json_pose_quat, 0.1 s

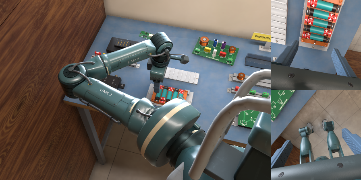R 350 -39 1080, 0 0 -100, 0 -100 0, 110. L 265 464 951, 1 0 -100, -84 -54 -1, 74. Base. Camera -206 15 1827, 35 45 -82, 76 -65 -4
{"right": {"position": [0.350, -0.039, 1.080], "rotation": [0.000, -1.000, 0.001, 0.000], "gripper": 0.110}, "left": {"position": [0.265, 0.464, 0.951], "rotation": [0.003, -0.877, 0.480, -0.006], "gripper": 0.074}, "base": [0.000, 0.000, 0.000]}

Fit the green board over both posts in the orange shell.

{"left": {"position": [0.265, 0.464, 0.950]}, "base": [0.000, 0.002, 0.000]}
